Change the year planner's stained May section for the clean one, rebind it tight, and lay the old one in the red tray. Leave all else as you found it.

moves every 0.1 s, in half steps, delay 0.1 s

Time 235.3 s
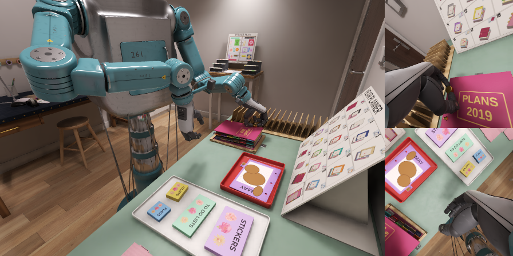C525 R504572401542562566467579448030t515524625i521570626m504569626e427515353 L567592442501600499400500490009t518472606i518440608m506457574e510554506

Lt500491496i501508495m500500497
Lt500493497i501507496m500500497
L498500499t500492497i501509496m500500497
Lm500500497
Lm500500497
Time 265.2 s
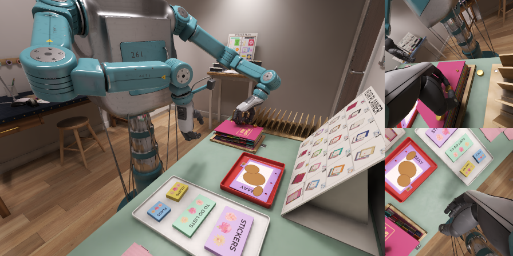C525 R504572402542562566467579448030t515524625i521570626m504569626e427515353 L555592449500600500599500514005t519467606i518440607m506455563e545526506

L501498494500552500500t500499500i500501500
L501498494500496500500t500501500i500499500
L500500496500442500500t500502500i500499500e498500546
L502500496500404500500t499503500i500498500
L503500499500390500500t499503500
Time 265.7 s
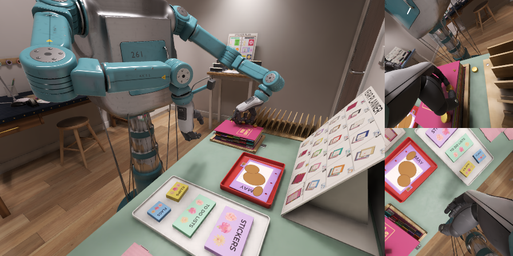C525 R504572401542562566467579448030t515524625i521570626m504569626e427515353 L555592448500600500596500530008t520470606i518438608m506455563e545526509

L502500501500386500500t498506500i499494499m500501503
L502498501497386501500t498504500m500500506
L503498504497388501500m500500506
L501500503498394499500i500498500m500500506
L498500499498400499500m500501505e464506558
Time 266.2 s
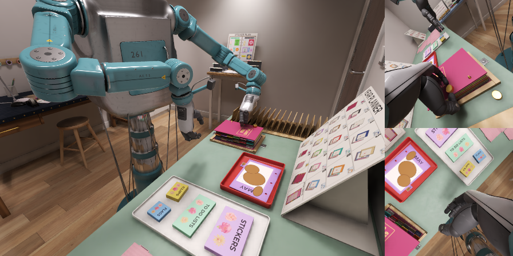C525 R504572401542562566467579448030t515524625i521570626m504569626e427515353 L556592449500600501525499597016t517475606i517432607m506456570e539524534

L496498498497404501500m500500504e435548540
L498500499497402501500e417572521
L501502503501396498500
L503500504501390498500t500499500
L503498504501386498500t500495500i500504500
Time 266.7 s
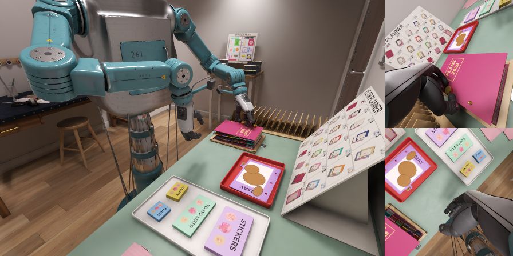C525 R504572401542562566467579448030t515524625i521570626m504569626e427515353 L555592448499600500438499579016t517475606i517431607m506456574e519541537

L501500503501384498500
L499500502501384498500i500504500
L497500501503386499500t500502500i500504500
L496500500503418499500t500503500i500504501
L496500498503464499500i500504501
